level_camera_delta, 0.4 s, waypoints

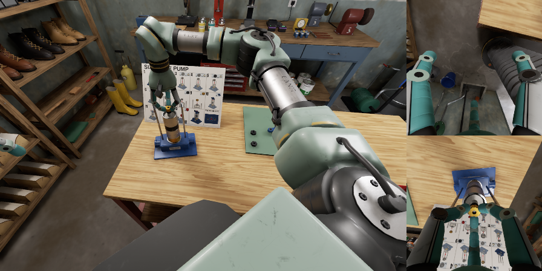R -133 395 503, 1 100 0, -89 0 46, 19, tips 0 -17 146, 15 9 146, -16 9 147. L -412 247 137, 0 100 0, 82 0 57, 142, tips 0 82 147, 71 -41 147, -71 -41 147. Base. Head -35 48. Camera 641, 0 74 67, 100 0 0

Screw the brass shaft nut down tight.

R500493501500425500507t500496500i503502500m496502500 L500500500500500500500 B500500500
